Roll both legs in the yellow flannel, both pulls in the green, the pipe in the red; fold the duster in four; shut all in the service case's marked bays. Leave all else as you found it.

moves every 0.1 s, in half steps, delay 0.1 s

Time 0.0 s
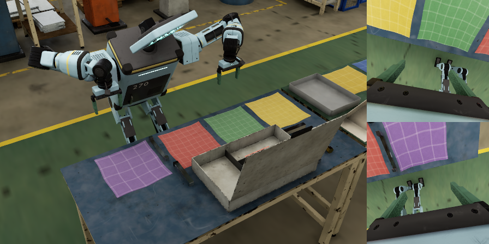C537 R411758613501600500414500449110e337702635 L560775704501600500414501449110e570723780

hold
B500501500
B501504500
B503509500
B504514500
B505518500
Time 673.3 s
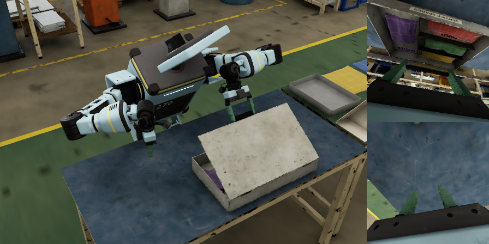C537 R461775556500600500530500405051e386740558 L567757594529582450586501551100e608720673

L494526513508498501500
L491532516
L490538517506498501500e500504496
L489542519508498501500
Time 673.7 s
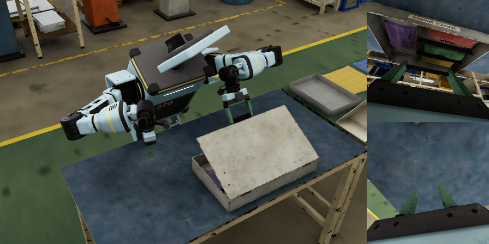C537 R461775556500600500530500405051e386740558 L565763597527583452586501551100e608722673

L490544517508498501500
L490546517508498501500
L490546517508498501500
L491548516508498501500
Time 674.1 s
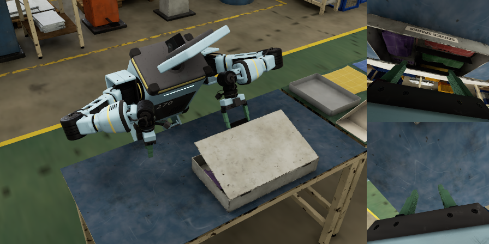C537 R461775556500600500530500405051e386740558 L563774601526586455586501551100e610726672

L492548514508498501500
L492546514508498501500
L493544510508498501500
L493540510507498503500
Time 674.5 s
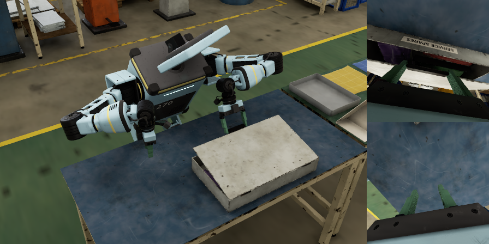C537 R461775556500600500530500405051e386740558 L562783603524587458586501551100e610730671

L497534507508498501500e498506490
L497530507
L498526505506498501500
L498526505
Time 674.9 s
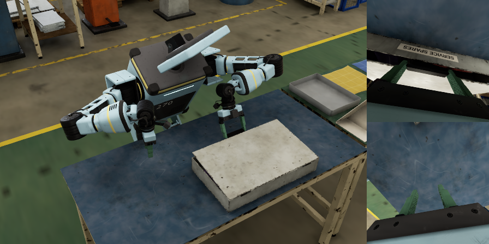C537 R461775556500600500530500405051e386740558 L561791605523589460586501551100e611733670

L498522505506498501500
L498518505
L498516504
L498514504504498500500
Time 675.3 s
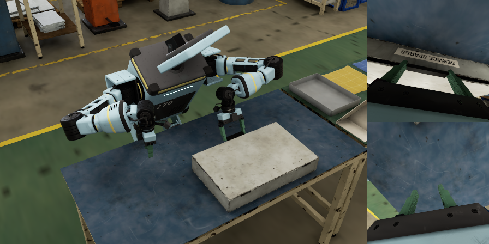C537 R461775556500600500530500405051e386740558 L561795605522589461586501551100e611736669

L498510504506498501500
L498508504
L498506504
L498506504
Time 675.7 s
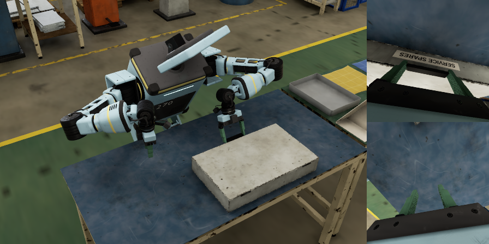C537 R461775556500600500530500405051e386740558 L561798605522590462586501551100e611737669

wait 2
L498506504
L498508504
L499512502
L499514502
L499518502
hold
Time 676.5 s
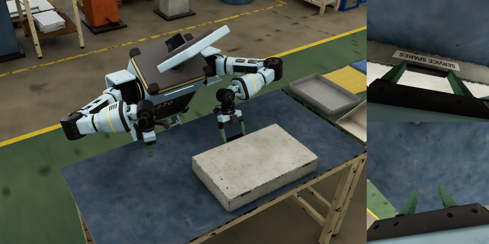C537 R461775556500600500530500405051e386740558 L561798605522590462586501551100e611738669

L499520502
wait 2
L499514502
L499510502
L499506502
L499502502
L499500502
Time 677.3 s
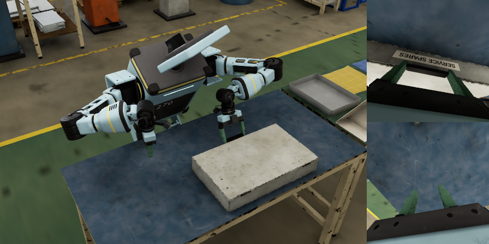C537 R461775556500600500530500405051e386740558 L561798605522590462586501551100e611738669

L499502502504498500510
hold
hold
hold
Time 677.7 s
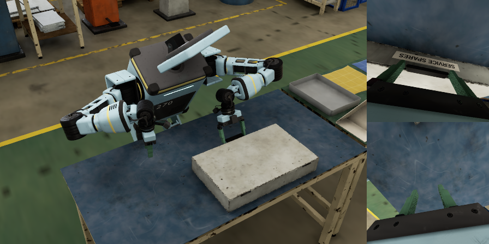C537 R461775556500600500530500405051e386740558 L561798605522590464586500552110e611738668

L500498500
L500492500502500501500
L499486502503500503500
L499478502505500504500
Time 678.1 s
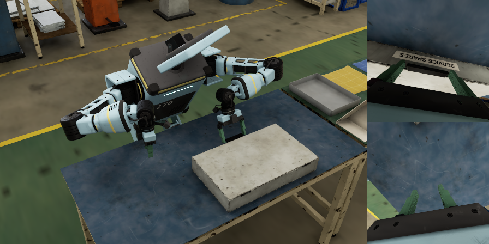C537 R461775556500600500530500405051e386740558 L561797605522591465586500552110e611737668

L498470504505500502500
L498466505505500502500
L498468505507500503500
L503470508507500503500
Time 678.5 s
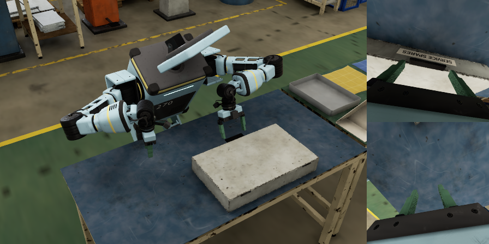C537 R461775556500600500530500405051e386740558 L560789606519593469586500552110e611733670

L507474514505500504500
L516474523505500504500
L525472528507500503500e508482541
L531472533507500503500
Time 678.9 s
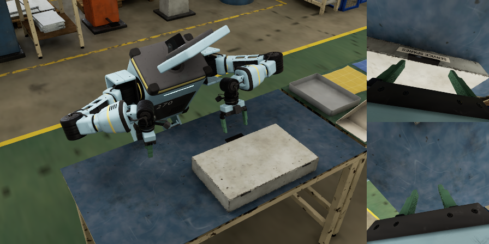C537 R461775556500600500530500405051e386740558 L563784610516595472586500552110e612731674

L536474538505500502500
L539476539505500502500
L542478543507498503500
L540482542
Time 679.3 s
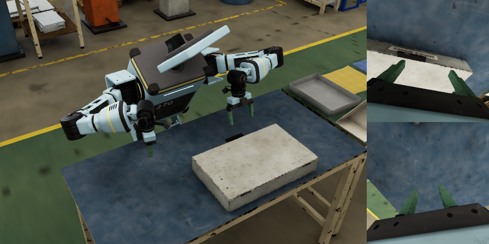C537 R461775556500600500530500405051e386740558 L572778620514596477585500552110e615730689

L539484539505500502500
L538486539
L540488542504500502500
L544488548505500502500
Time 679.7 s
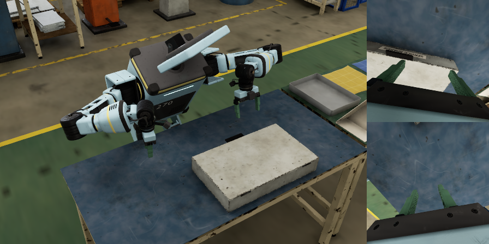C537 R461775556500600500530500405051e386740558 L579775628513597480586500552110e615732699

L548490550505500502500
L548490550
L550490551504500502500
L548492550
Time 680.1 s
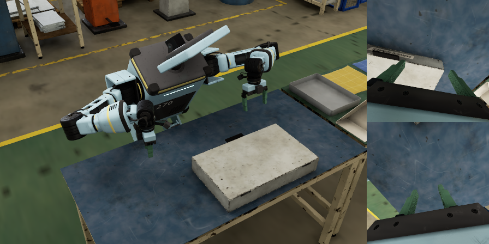C537 R461775556500600500530500405051e386740558 L591772640510598483586500551110e614738718

L545494546504500502500
L539494541
L531496533504498502500
L523496523
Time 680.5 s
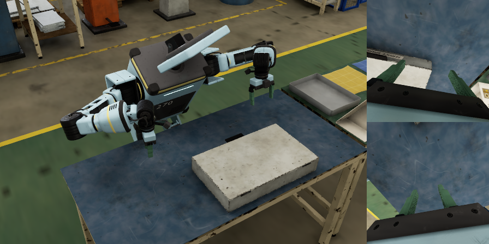C537 R461775556500600500530500405051e386740558 L599771649509598485586500552110e611742728

L515498515
hold
hold
hold
